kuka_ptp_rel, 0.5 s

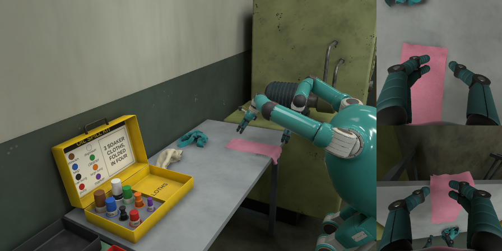R joints 120 70 -78 140 89 -76 2, 383 -97 915, 23 14 -96, -12 99 12, 37, tips 0 -28 146, 12 26 147, -12 26 147. L joints 132 22 -92 63 -97 74 -14, 649 -88 935, 48 2 -88, 6 -100 1, 37, tips 0 28 146, 12 -26 147, -12 -26 147. Torso joints 385. Base. Camera -3 1491 1643, 51 -78 -37, -85 -53 -6

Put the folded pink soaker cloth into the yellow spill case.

R: PTP_REL {A1 2.16, A2 1.32, A3 1.25, A4 1.70, A5 1.69, A6 -1.24, A7 -1.94}
R: GRIP(39.9)
R: SET_thumb({thumb_x 0.0, thumb_y -1.0, thumb_z 0.0})
R: SET_index({index_x 0.0, index_y 1.0, index_z 0.0})
L: PTP_REL {A1 1.50, A2 2.89, A3 0.67, A4 5.48, A5 -0.75, A6 0.05, A7 4.56}
L: GRIP(39.8)
L: SET_thumb({thumb_x 0.0, thumb_y 1.0, thumb_z 0.0})
L: SET_index({index_x 0.0, index_y -1.0, index_z 0.1})
L: SET_middle({middle_x 0.0, middle_y -1.0, middle_z 0.0})
